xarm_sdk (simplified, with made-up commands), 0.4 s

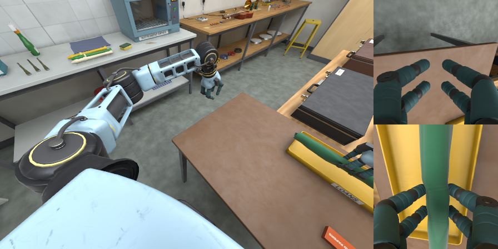R 603 -376 84, 16 -4 -99, -94 29 -16, 24, tips 19 -19 130, 19 21 132, -19 22 132, -19 -18 132. L 619 222 152, 33 -11 -94, 89 -29 35, 16, tips 19 16 131, 19 -16 131, -19 -16 131, -19 16 131. Base. Camera 117 41 554, 51 35 -79, 56 -83 0
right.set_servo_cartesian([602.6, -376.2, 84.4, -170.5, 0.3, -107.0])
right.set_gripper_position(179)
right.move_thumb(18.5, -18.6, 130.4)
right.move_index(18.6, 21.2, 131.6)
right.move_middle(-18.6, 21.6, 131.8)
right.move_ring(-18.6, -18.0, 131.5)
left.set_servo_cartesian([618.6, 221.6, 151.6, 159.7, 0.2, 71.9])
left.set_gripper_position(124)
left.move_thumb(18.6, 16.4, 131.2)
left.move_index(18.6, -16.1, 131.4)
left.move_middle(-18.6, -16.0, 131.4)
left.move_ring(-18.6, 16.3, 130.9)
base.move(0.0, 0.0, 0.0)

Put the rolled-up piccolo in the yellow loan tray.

right.set_servo_cartesian([613.8, -444.7, 75.8, -170.2, 0.1, -107.1])
right.set_gripper_position(67)
right.move_thumb(18.6, 5.6, 119.8)
right.move_index(18.6, -16.6, 111.6)
right.move_middle(-18.6, -16.6, 111.1)
right.move_ring(-18.6, 17.5, 110.8)
left.set_servo_cartesian([618.6, 221.3, 151.6, 159.7, 0.2, 71.9])
left.set_gripper_position(122)
left.move_thumb(18.6, 17.1, 131.1)
left.move_index(18.6, -15.7, 131.5)
left.move_middle(-18.6, -16.7, 131.5)
left.move_ring(-18.6, 16.8, 131.2)
